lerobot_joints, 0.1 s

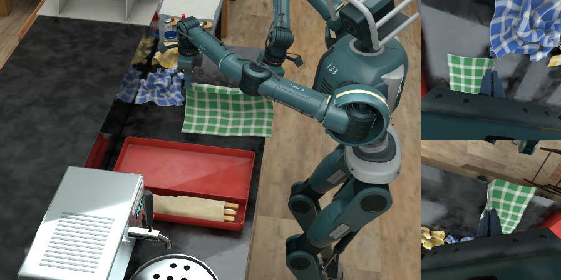R joints 126 24 -109 130 100 -70 74, 328 -56 100, 23 0 -97, -44 89 -10, 3. L joints 98 -14 -91 30 95 -95 -139, 574 -58 101, 2 1 -100, -6 -100 -1, 3. Torso joints 417. Base. Camera 271 1597 1359, 10 -73 -67, -99 -14 1
{"right_j1.pos": 125.7, "right_j2.pos": 24.2, "right_j3.pos": -109.0, "right_j4.pos": 130.1, "right_j5.pos": 100.2, "right_j6.pos": -69.8, "right_j7.pos": 73.9, "right_grip.pos": 3, "left_j1.pos": 97.6, "left_j2.pos": -14.1, "left_j3.pos": -91.2, "left_j4.pos": 29.9, "left_j5.pos": 95.3, "left_j6.pos": -94.6, "left_j7.pos": -139.2, "left_grip.pos": 2, "t1.pos": 417.0, "forward.pos": 0.0, "left.pos": 0.0, "turn_left.pos": 0.0}

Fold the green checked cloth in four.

{"right_j1.pos": 124.5, "right_j2.pos": 23.4, "right_j3.pos": -107.9, "right_j4.pos": 127.9, "right_j5.pos": 102.5, "right_j6.pos": -70.4, "right_j7.pos": 68.6, "right_grip.pos": 3, "left_j1.pos": 97.5, "left_j2.pos": -11.5, "left_j3.pos": -91.0, "left_j4.pos": 33.8, "left_j5.pos": 95.2, "left_j6.pos": -94.5, "left_j7.pos": -137.9, "left_grip.pos": 3, "t1.pos": 417.0, "forward.pos": 0.1, "left.pos": 0.1, "turn_left.pos": 0.0}
